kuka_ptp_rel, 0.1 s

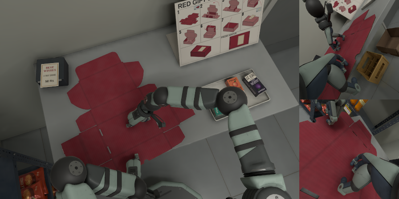R joints 91 21 66 80 42 -13 -108, 505 -45 4, -1 -19 -98, 13 97 -19, 26, tips 13 12 91, 14 64 90, 5 37 62, -9 34 55. L joints 96 5 46 134 62 67 15, 342 44 -2, 10 -5 -99, -92 37 -11, 26, tips 13 -13 91, 14 -66 91, 5 -37 62, -9 -34 56. Torso joints 782. Base. Camera 239 54 1038, 31 -17 -93, -44 -90 2

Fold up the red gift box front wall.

R: PTP_REL {A1 -0.01, A2 -0.01, A3 -0.01, A4 -0.07, A5 -0.01, A6 -0.06, A7 -0.03}
R: GRIP(27.6)
L: PTP_REL {A1 1.05, A2 0.85, A3 -1.05, A4 -0.38, A5 -4.69, A6 -0.56, A7 -4.29}
L: GRIP(26.8)
